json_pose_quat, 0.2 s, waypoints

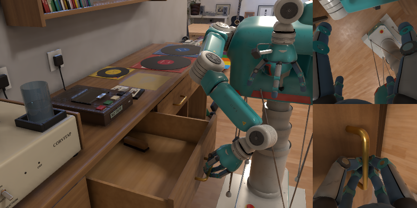R 534 -188 54, 1 -68 -74, 71 52 -47, 0, tips 0 -6 122, 5 0 122, 0 5 122, -4 0 122. L 418 -28 327, 0 0 -100, 0 -100 0, 126, tips 0 73 123, 73 0 123, 0 -73 123, -73 0 123. Camera 1247 -38 623, -83 -38 -42, -40 92 -3
{"right": {"position": [0.534, -0.188, 0.054], "rotation": [0.143, 0.357, 0.861, -0.333], "gripper": 0.000, "thumb": [0.000, -0.006, 0.122], "index": [0.005, 0.000, 0.122], "middle": [0.000, 0.005, 0.122], "ring": [-0.004, 0.000, 0.122]}, "left": {"position": [0.418, -0.028, 0.327], "rotation": [0.001, -1.000, 0.000, 0.001], "gripper": 0.126, "thumb": [0.000, 0.073, 0.123], "index": [0.073, 0.000, 0.123], "middle": [0.000, -0.073, 0.123], "ring": [-0.073, 0.000, 0.123]}}

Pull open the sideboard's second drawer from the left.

{"right": {"position": [0.532, -0.164, 0.054], "rotation": [0.134, 0.360, 0.868, -0.314], "thumb": [0.000, 0.014, 0.106], "index": [-0.026, 0.000, 0.095], "middle": [0.000, -0.025, 0.095], "ring": [0.025, 0.000, 0.095]}, "left": {"position": [0.418, -0.027, 0.328], "rotation": [0.000, -1.000, 0.000, 0.000]}}
